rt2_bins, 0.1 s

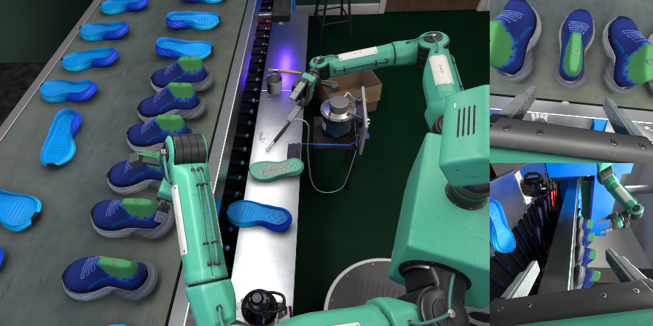R 547 -316 1054, 18 98 -9, -13 11 98, 110. L 687 207 1199, 44 9 -89, 22 -98 1, 110. Base. Camera 254 540 1920, 32 -53 -78, -91 -39 -11

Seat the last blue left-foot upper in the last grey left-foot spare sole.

0 128 128 128 128 128 128 0 125 128 129 128 128 128 1 128 128 128
